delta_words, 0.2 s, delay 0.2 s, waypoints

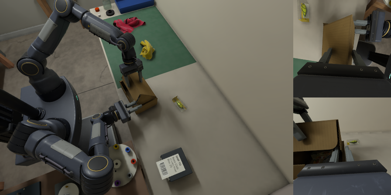R -75 713 344, 86 12 49, 49 -1 -87, 20. L -95 659 452, 8 93 -35, -87 -11 -48, 65. Base. Camera 820, -4 88 48, 100 4 0

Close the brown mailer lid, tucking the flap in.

R left 21 up 13 near 53 tipnear 11 cw 4 tipleft 5 L left 10 down 16 near 5 tipaway 5 tipright 9 close 1 B500500500
